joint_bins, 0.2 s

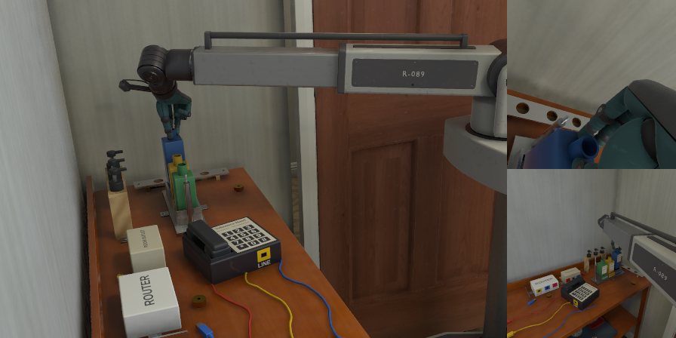R joints 27 93 300 -37 -93 89, 706 -458 201, 0 0 -100, -47 -88 0, 15, tips 15 30 122, 24 62 123, 6 58 123, -8 29 64, -17 31 56. Torso joints 661. Base. Camera 936 1016 666, -27 -89 -37, -95 31 -7

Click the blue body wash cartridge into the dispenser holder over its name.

128 128 128 128 128 128 1 128 128 128 128 128 128 128 128 128 128 128 128 128 128 128 128 128 128 128
